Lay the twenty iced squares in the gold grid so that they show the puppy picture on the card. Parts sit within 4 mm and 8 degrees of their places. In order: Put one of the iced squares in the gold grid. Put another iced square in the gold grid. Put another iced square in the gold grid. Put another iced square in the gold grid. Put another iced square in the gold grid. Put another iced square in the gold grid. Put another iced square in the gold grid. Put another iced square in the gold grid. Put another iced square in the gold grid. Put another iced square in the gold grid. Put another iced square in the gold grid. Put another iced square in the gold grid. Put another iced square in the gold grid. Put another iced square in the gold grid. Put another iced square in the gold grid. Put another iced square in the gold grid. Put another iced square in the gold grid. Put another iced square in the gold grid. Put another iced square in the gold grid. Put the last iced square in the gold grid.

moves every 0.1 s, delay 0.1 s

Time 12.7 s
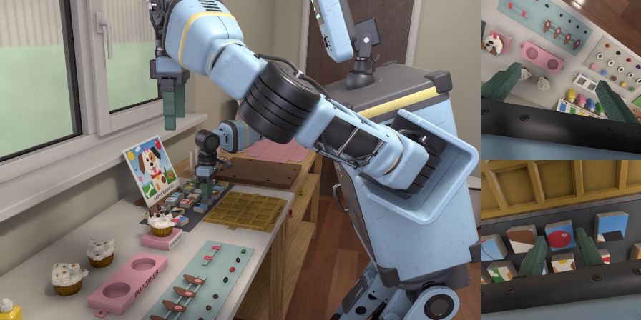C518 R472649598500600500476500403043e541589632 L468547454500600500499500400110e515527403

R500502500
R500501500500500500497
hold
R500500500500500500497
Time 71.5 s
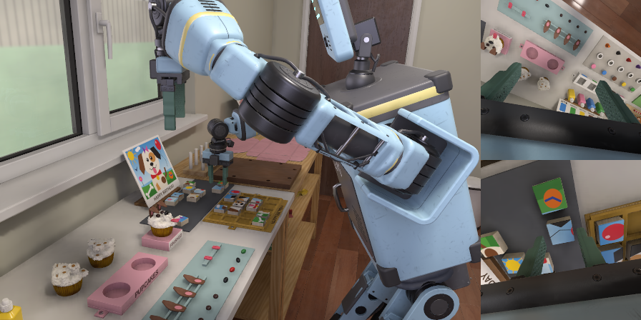C518 R480644626500600500594500467046e554578642 L468547453500600500499500400110e515527403

R500520500500501500497
R500516500
R500507500
R500502500500500500497
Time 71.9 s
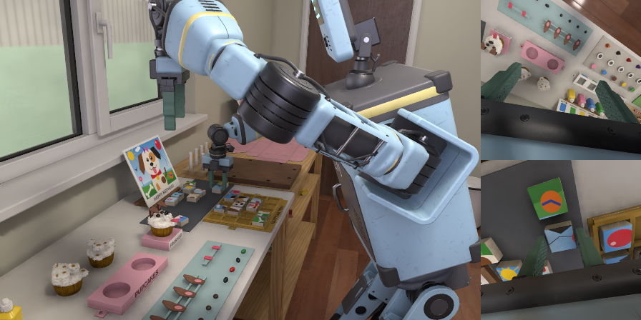C518 R480649626500600500594500466043e553580641 L468547454500600500499500400110e515527403

hold
R500500499500500500497
hold
R500500500500500500497
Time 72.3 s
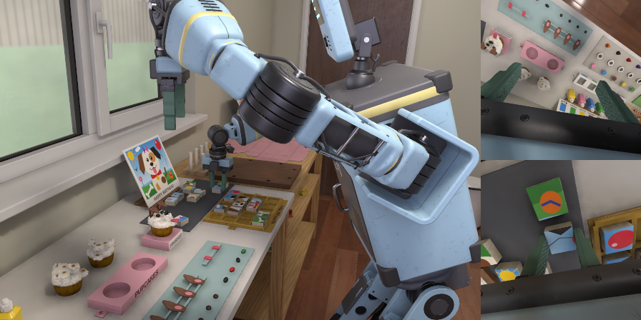C518 R480650626500600500594500466038e553580641 L468547454500600500499500400110e515527403

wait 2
R500498500
R500489500
R501480500500501500500
R504481498500510500500
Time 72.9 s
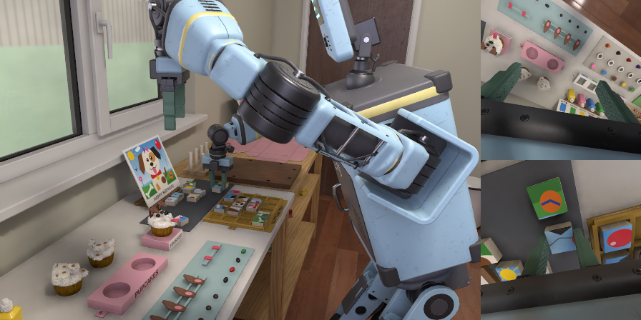C518 R480647626500600500594500466036e554578642 L468547454500600500499500400110e515527403

R507487496500522500500
R511494494500535500500
R514498493500545501500
R516499492500551501500
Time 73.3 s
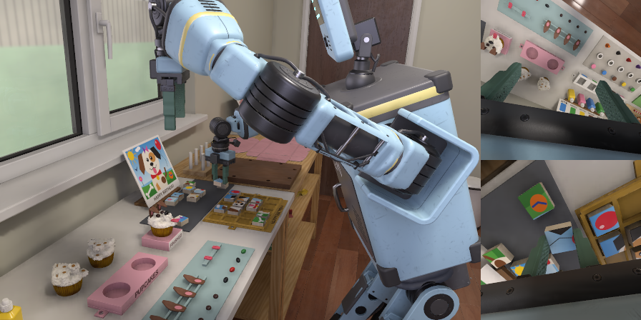C518 R483642625500600500579500439036e557577643 L468547454500600500499500400110e515527403

R516500491500552500500e512491505
R517500491500552500500
R516500491500553500500
R517500491500553500500
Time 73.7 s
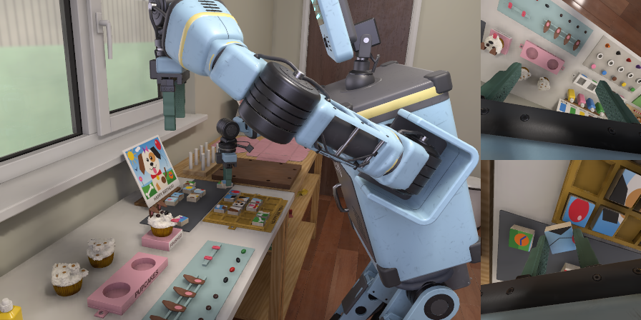C518 R491642621500600500505500400036e563573646 L468547453500600500499500400110e515527403

R516500491500552500500
R516500491499552500500
R517500491499553500500
R516500491500553500500
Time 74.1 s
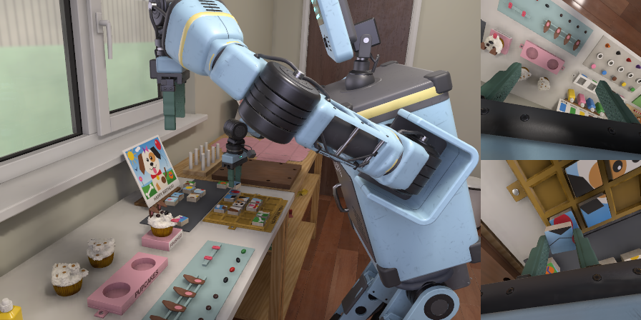C518 R498642617500600500432500426036e568571647 L468547454500600500499500400110e515527403

R516500492500552500500
R516501491500550500500
R515502492500548500500
R512503493500540500500
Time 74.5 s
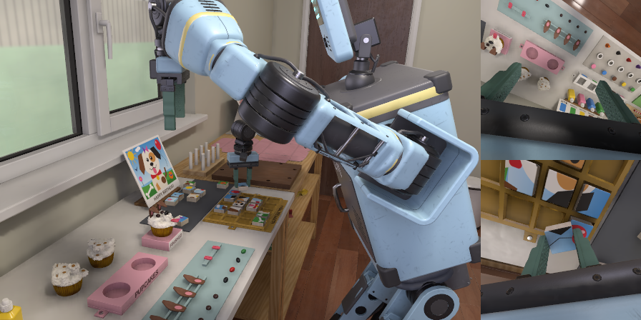C518 R505642613500600500400500493036e572569648 L468547454500600500499500400110e515527403

R509503495500530500500
R505502498500516500500
hold
hold
